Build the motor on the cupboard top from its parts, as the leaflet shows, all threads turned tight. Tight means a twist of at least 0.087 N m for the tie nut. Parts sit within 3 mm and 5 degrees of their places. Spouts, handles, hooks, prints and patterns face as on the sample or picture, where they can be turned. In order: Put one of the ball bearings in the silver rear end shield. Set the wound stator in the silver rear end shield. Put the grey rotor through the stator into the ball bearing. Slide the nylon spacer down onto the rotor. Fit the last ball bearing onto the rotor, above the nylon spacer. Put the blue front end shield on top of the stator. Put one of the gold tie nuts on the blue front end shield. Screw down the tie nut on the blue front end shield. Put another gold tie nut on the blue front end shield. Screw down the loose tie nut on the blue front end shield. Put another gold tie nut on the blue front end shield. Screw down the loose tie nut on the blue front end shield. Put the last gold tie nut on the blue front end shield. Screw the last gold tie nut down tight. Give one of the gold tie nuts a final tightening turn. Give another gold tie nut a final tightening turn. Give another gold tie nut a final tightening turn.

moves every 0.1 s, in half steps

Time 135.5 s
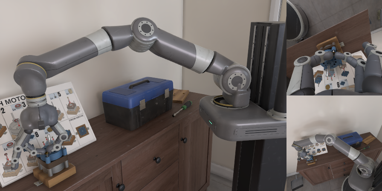C518 R413607434500600500408500462003t500485658i530594676m500511660r470595676e498517480

R500506502
R500508500
R500506500
hold
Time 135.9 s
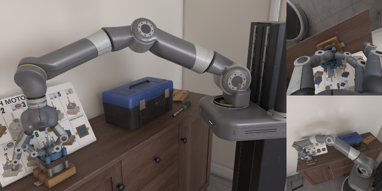C518 R413608434500600500408500462003t500485658i530594676m500511661r470595676e498517480

R500500500
hold
hold
R500502500500546500500e508488477
R500502500500592500500e517476452
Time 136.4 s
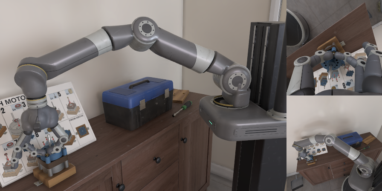C518 R413609434500600500401500486003t500485658i530594676m500511660r470595676e499516478

R500500502500602500500
R500500502500600500500
R500500502500600500500
R500500500502598500500t500505497
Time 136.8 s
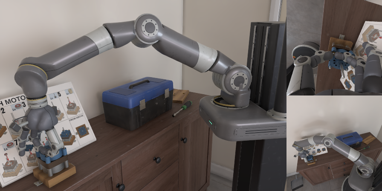C518 R413609434500600499420500560003t500485658i530594676m500511660r470595676e501513472

R500500500500570500500t500502499m500497498
R500500500500530500500t500499500m500501500
Rt500498500m500502500
Rt500496500m500503500
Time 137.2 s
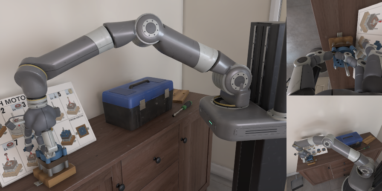C518 R413609434500600500435500576005t500484658i530594676m500512660r470595676e502512470

Rt500498500i500510495m500505500r500510495
Ri500517491r500517491
Ri500517491m500502500r500517490
R500500500500470500500i500516490r500516490
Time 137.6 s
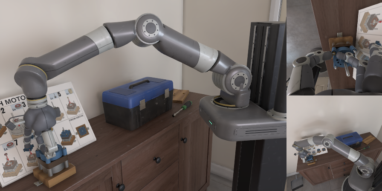C518 R413609434500600500433500574010t500482658i530612667m500516660r470611667e502512470

R500500500500428500500i500514490r500513491
R500500500500408500500i500510492r500510492
R500500500500404500500i500506495r500505495
R500500498500402500500t500505500i500503497m500495499r500504497
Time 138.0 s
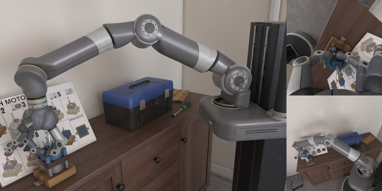C518 R413609434500600500401500513010t500482658i530624658m500516660r470623658e501513472

R500500500500402500500e486516537
R502500500500422500500m500495500e483520545
R500500504500496500500t500499500m500495500e500500504
R500498500500566500500t500500499m500498499e512484465
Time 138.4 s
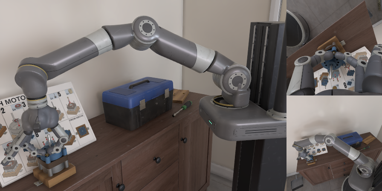C518 R413609434500600500401500486003t500485658i530621660m500511661r470625657e499515477

R500498498500594500500t500502498i500501499m500496497r500496504
R500500500500600500500m500496497r500494505
R500500502500598500500t500501500i500501500m500498499r500498502
R500500502500598500500t500499500m500500501r500503497
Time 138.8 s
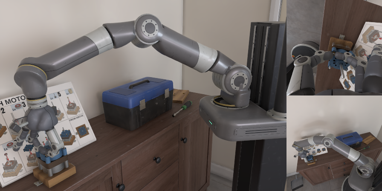C518 R413609434500600500419500558004t500484658i530620661m500512660r470622660e501513471

R500500500500552500500t500498500m500501500
R500500500500470500500i500500501m500501500
R500500500500418500500t500501500i500498502m500502500r500504497
R500500500500404500500t500501500i500502498
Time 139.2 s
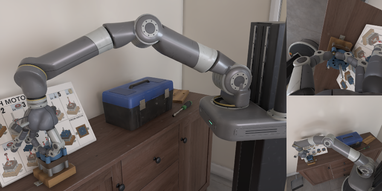C518 R413609434500600500406500535006t500484658i530620661m500513661r470623658e501513471

R500500500500402500500t500505500i500504496m500494500r500502498
R502500500500402500500t500505500m500494499e488512535
R500500500500410500500t500500499m500494499e483522548
R500502500498478500500t500502498i500504496m500495496r500499501e495506512
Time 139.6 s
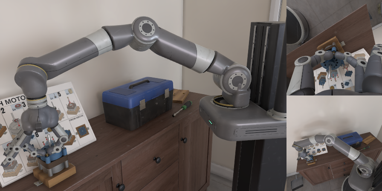C518 R413609434500600500404500471003t500485659i530620661m500511661r470624657e499516478

R500502500500556500500t500505496i500501499m500491494r500493505e511486469
R502500500500594500500t500508495i500496503m500488492r500493506
R500500500500600500500i500494505m500489493r500492506
R500500502500600500500t500504498i500499501m500494497r500499501
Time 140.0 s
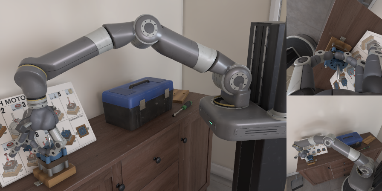C518 R413609434500600500407500537003t500485658i530613667m500511660r470617663e501513473

R502500500500600500500t500499500i500506496m500500501r500504496
R500500500500568500500t500498500m500502500
R500500500500488500500r500504497
R500500500500424500500t500499500
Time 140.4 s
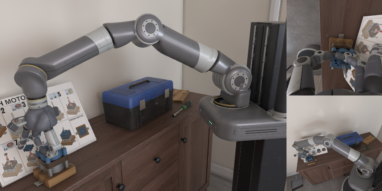C518 R413609434500600500417500556005t500483658i530618663m500512660r470622659e501513471

R500500500500404500500t500501500i500504497m500502500r500502499
R500500500500402500500t500504500i500507494m500496500r500502498
R500500500500402500500t500506500m500495500r500502498e489512529
R500500500500404500500t500502500m500494500e483520545
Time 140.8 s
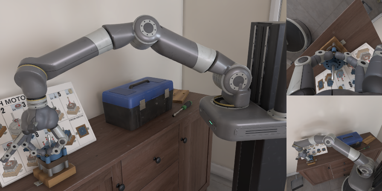C518 R414609434500600500402500483003t500485659i530624658m500512661r470624657e500514475

R500500502500462500500t500502498i500501499m500496497r500500501
R500502502500544500500t500504496i500497503m500492494r500494505e508490477
R500502500500588500500t500507494i500492507m500489492r500493506
R500500500500600500500t500507495r500490508
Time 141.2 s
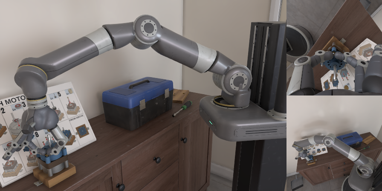C518 R413609434500600500401500515003t500485658i530620662m500511660r470616665e500514474

R500500500500600500500t500505497i500497502m500493496r500499501
R500500500500598500500t500501500i500504496m500499500r500507495
R500500500500578500500t500499500i500506495m500501500r500509492
R500500500500506500500t500498500i500506495m500502500
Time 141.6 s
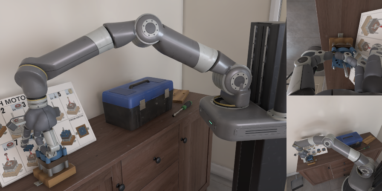C518 R413609434500600499428501569003t500485658i530619662m500511660r470617663e501513471

R500500498500434500500i500506495
R500500500500404500500t500499500m500502500r500506495
R500500500500400500500t500502500i500503497m500498500r500509493
R500500500500402500500t500506500i500502498m500495500e494508523
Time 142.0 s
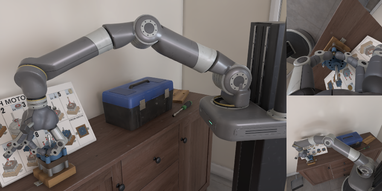C518 R413609434500600500400500505004t500484658i530623659m500512660r470622660e500514473

R500500500500402500500e486518541
R500500502500448500500t500501499m500498499
R500502502500530500500t500503496i500500499m500493495r500497503e506492485
R500502500500584500500t500506495i500496503m500490493r500493506
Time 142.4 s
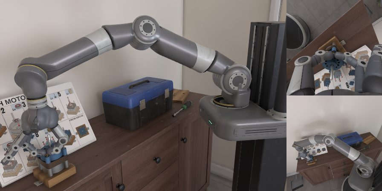C518 R413609434500600500400500493003t500485658i530620661m500511660r470623658e499515476

R500500500500598500500i500493506m500488493
R500500500500600500500t500505497i500497502m500492495r500497503
R500500500500598500500t500501499i500504497m500498499r500503498
R500500500500592500500t500499500i500506495m500501500r500505496
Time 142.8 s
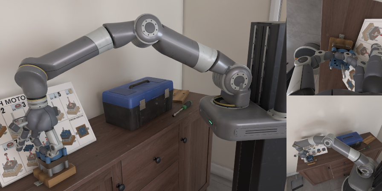C518 R414609434500600499423501564003t500485658i530617664m500511660r470621661e501513472

R500500500500560500500t500498500i500504497m500502500
R500500500502520500500i500502499
Rt500499500i500503497m500502500
R500500500500500500500t500501500i500505496r500501499
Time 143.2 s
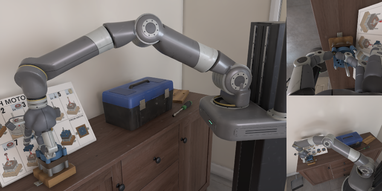C518 R413609434500600500435500576006t500484658i530618663m500513660r470623659e502512470

Rt500501500i500505495r500501498
R500500500500494500500i500505496
R500500500500460500500i500505496r500504497
R500500500500424500500r500503497
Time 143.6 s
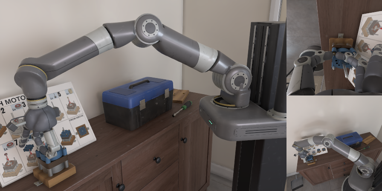C518 R413609434500600500421500561006t500484658i530622659m500514660r470622659e501513470

R500500500500406500500r500504496
R500498500500402500500i500502498
R500498500500402500500m500495500
R500500500500402500500e486518537
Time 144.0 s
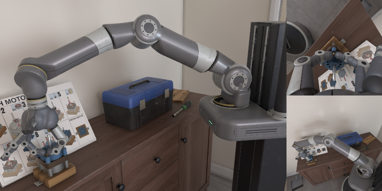C518 R414609434500600500401500490004t500484658i530625657m500512660r470625657e500514473

R500500500500434500500m500495500
R500500502500512500500t500501499m500498498r500500501e503498494
R502500498500574500500t500504498i500496503m500496497r500496503e511486469
R502500498500596500500i500494505r500493506
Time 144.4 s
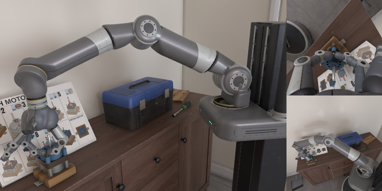C518 R413609434500600500400500507003t500485658i530622659m500511660r470622660e500514474

R500500500500600500500r500496503
R500500500500600500500t500501499i500501500m500498499r500505496
R500500500500596500500t500499500i500504496m500501500
R500500500500536500500t500498500r500508493
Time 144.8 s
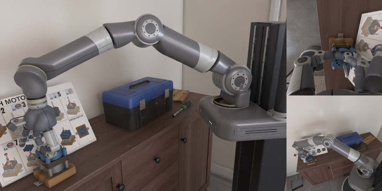C518 R413609434500600500428500570004t500484658i530622659m500512660r470621660e501513470

R500500500500456500500m500501500r500506495
R500500500500412500500t500500501i500502499
R500500500500402500500t500501500m500502500
R500500500500400500500t500506500m500494500r500501499e494506521
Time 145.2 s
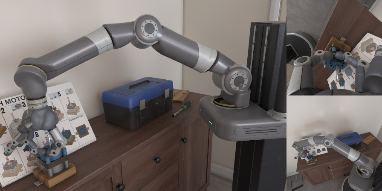C518 R413609434500600500401500512006t500484658i530625656m500513661r470625657e501514472

R502500500500402500500m500494499e488514539
R500500500500422500500t500501499m500498499e486518541
R500502502500496500500t500503497i500499501m500495496r500498502e498502502
R500502502500566500500t500506495i500495504m500491493r500494505e511486467
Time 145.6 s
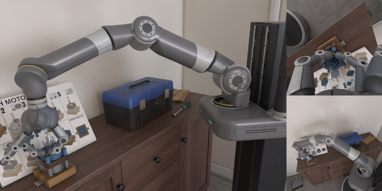C518 R414609434500600500401500485004t500485659i530624658m500512661r470624657e499515477

R500500500500594500500t500508495i500491507m500488493r500493506
R500500500498600500500t500507496i500493506m500489494r500494505
R500500500500600500500t500503498i500501500m500495497r500501500
R500500500500598500500t500499500i500506495m500501500r500505496
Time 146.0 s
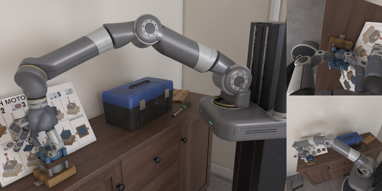C518 R414609434500600500419500558004t500485659i530619662m500512660r470620661e501513471

R500500500500552500500t500498500m500502500
R500500500500472500500
R500500500500418500500t500499500
R500500500500402500500i500504497r500501499
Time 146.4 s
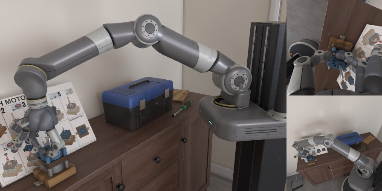C518 R414609434500600499406501535007t500484659i530621661m500514661r470623658e501513471

R500500500500400500500t500506499i500504496m500494499r500501498
R500500500500402500500e489512531
R500500500500412500500m500495500e483520545
R500502502500478500500t500501498m500497498e495506514
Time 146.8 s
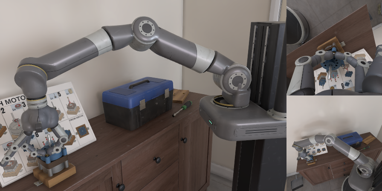C518 R414609434501600500404500471002t500486659i530624657m500512661r470620661e499516478

R500502502500556500500t500504496i500496504m500493495r500502498e511486471
R500502500500594500500t500506495i500493506m500489493r500498501
R500500500500600500500t500507495i500493506m500488493r500495504
R500500500500598500500t500504498i500499501m500494497r500500501
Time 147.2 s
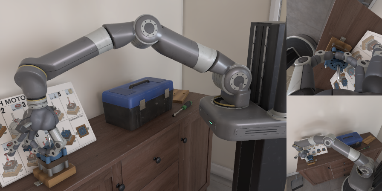C518 R414609434500600499407501538003t500485658i530618663m500511660r470613667e501513472

R500500500500598500500t500500501i500505495m500500501r500505496
R500500500500568500500t500498500m500502500r500506495
R500500500500488500500r500502499
R500500500502424500500t500499500i500503497
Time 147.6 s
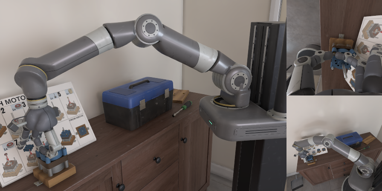C518 R414609434500600499416501555005t500484658i530619662m500513660r470618663e501513470

R500500500500404500500i500503497m500501500r500503498
R500500500500402500500t500504500i500506495m500496500r500507494
R500500500500402500500t500506500m500495500e489512531
R500500500500404500500t500501500m500495500e483520546
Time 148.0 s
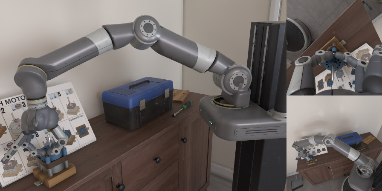C518 R414609434500600500402500482003t500486659i530623659m500512661r470624658e500514475

R500502502500464500500t500502498m500496497r500501499
R500502502500544500500t500503496i500498502m500494495r500497502e508490477
R500502500500588500500t500503497i500496504m500496496r500496504
R500500500500600500500t500503498i500495505m500495497r500494505
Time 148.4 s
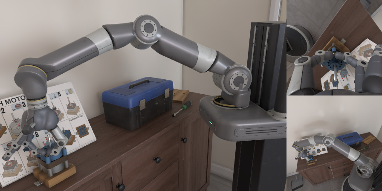C518 R414609434500600500401500515003t500486658i530621660m500512660r470621660e500514474

R500500502500600500500t500502499i500498502m500497499r500497503
R500500502500598500500t500501500i500503497m500499500r500501499
R500500500500588500500t500499500m500501500r500504497
R500500500500552500500t500498500m500502500
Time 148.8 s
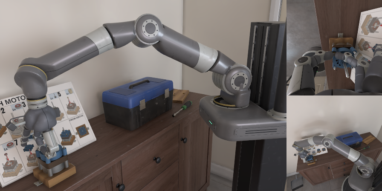C518 R413609434500600499433501575004t500485658i530622659m500512660r470619662e501513470

Rr500505496
Rt500499500i500501499
Ri500501499
R500500500500490500500i500502499
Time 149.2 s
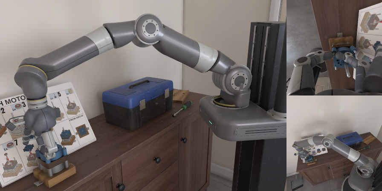C518 R413609434500600499435501576006t500484658i530623658m500513660r470623658e502513470

R500500500500454500500r500501499
R500500502500418500500
R500498500500404500500r500501499
R500498498500402500500t500502500m500498500
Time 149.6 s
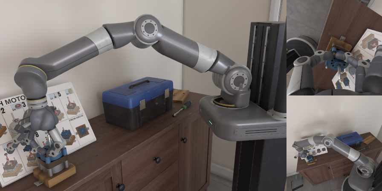C518 R413609434500600500403500524006t500484658i530625657m500513660r470624657e501513472

R500500500500402500500t500505500m500495500e492510523
R502500502500402500500t500505500e485518543
R500500502500448500500t500500499m500499499
R500502500500528500500t500502497i500498502m500495496r500498502e506492483
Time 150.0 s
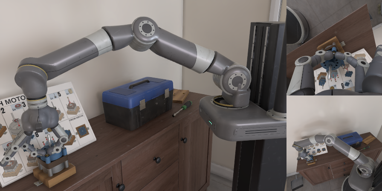C518 R414609434500600500403500476003t500486658i530625657m500512660r470625657e499516478

R500500500500582500500t500505496i500493506m500491494r500493506
R500498500500598500500t500507496m500489494
R500500500500600500500t500505497i500496503m500492496r500496503
R500500500500598500500t500501499i500503497m500498499r500503497
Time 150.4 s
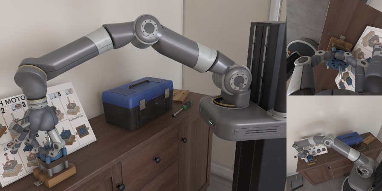C518 R414609434500600500412500548003t500485658i530618662m500511660r470618662e501513472

R500500500500588500500t500499500i500506495m500501500r500506495
R500500500500522500500i500505496
R500500500500444500500t500499500
R500500500500408500500m500501500
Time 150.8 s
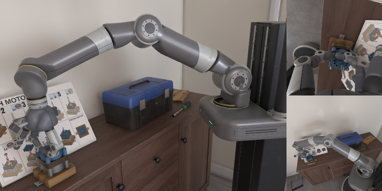C518 R414609434501600499411501545004t500485658i530624658m500512660r470624657e501513471

R500500500500400502500m500501500
R500500500500400500500t500505500i500501499m500495500
R500498500500402500500m500495500e486518535
R500500500500434500500t500501500m500499500
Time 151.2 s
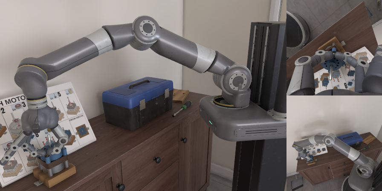C518 R414609434500600499404500474002t500486659i530625657m500511661r470624657e499515476

R500502502500512500500t500502498i500498501m500496497e501498494
R500502500500576500500t500505496i500494505m500492494r500496504e509486469
R500500500500598500500t500507495i500493506m500489493r500492507
R500500500500600500500t500506496m500491495r500494505
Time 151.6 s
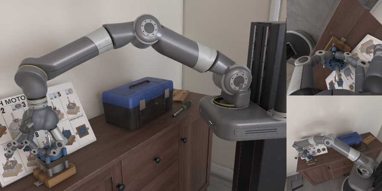C518 R414609434500600499404501527002t500486658i530619662m500511660r470619662e500513473

R500500500500598500500t500502499i500500499m500496498r500501499
R500500500500594500500t500499500i500504496m500501500r500507494
R500500500500536500500t500498500m500502500
R500500500500456500500
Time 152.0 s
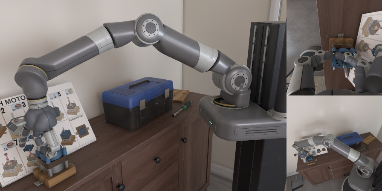C518 R414609434500600499422501563005t500485658i530621659m500513660r470623659e502512470

R500500502502412500500i500502499r500502498
R500500500500402500500i500502499r500501499
R500500498500402500500t500506499i500502499m500495500e492510521
R500500500500402500500i500501499e486516539
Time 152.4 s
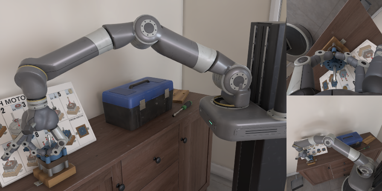C518 R414609434500600500400500493004t500485659i530625657m500512661r470624657e500514473

R500500500500422500500m500495500e486518539
R500502502500494500500t500502498i500499500m500496497r500499501e500502502
R500502502500566500500t500504496i500494505m500492494r500496504e511486467
R500502500500596500500t500507495i500493506m500488492r500493506
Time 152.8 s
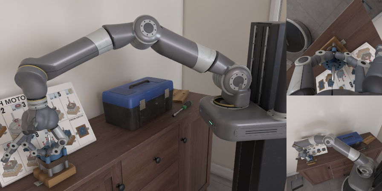C518 R414609434500600500400500503003t500486658i530621660m500512660r470622659e500514475

R500500500500600500500t500506496i500494505m500489494r500493506
R500500502500600500500t500503499i500500499m500495498r500500499
R500500502500598500500t500499500i500505496m500501500r500507494
Rt500498500m500502500r500507494
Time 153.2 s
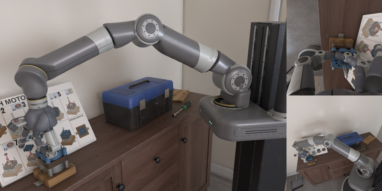C518 R414609434500600499427501568003t500485658i530621660m500512660r470619662e501513470

R500500500500472500500
R500500500500418500500m500502500
R500500500500402500500i500501499
R500500500500400500500t500506500i500502499m500495500r500502498
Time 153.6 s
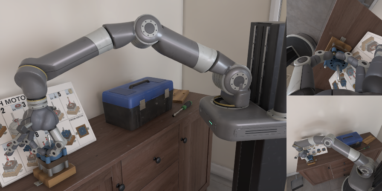C518 R414609434500600500401501516006t500484658i530623658m500514660r470624658e501513472

R500500500500402500500e489512533
R500500500500412500500t500500499m500494499r500501499e485520547
R500502502500478500500t500502497i500499501m500496497r500499501e495508514
R500502500500556500500t500503496i500497503m500494495r500495505e509488471
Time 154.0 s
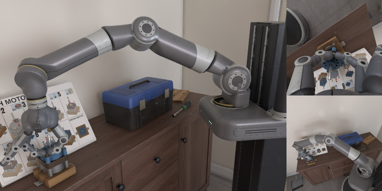C518 R413609434500600500402500481003t500485658i530624658m500511660r470624657e499516477

R500500498500594500500t500504498i500496504m500496497r500494505
R500500500500600500500t500504498i500495504m500495497
R500500500500600500500t500502499i500499501m500497499r500501499
R500500500500598500500t500499500i500504496m500500501r500507494
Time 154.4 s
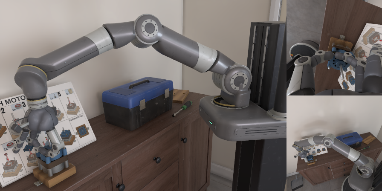C518 R414609434500600499416501555003t500485658i530618663m500511660r470616664e501513472

R500500500500582500500t500498500i500506495m500502500r500507494
R500500500502542500500r500506495
Rt500499500
R500500500500500500500i500503498
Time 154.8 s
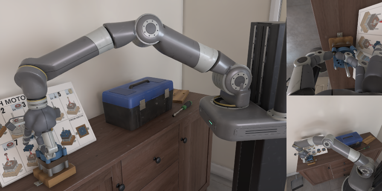C518 R413609434500600500435500576006t500484658i530623659m500513660r470622659e502512469

Ri500502498r500503498
R500500500500484500500
R500500500500444500500
R500500500500414500500i500503497
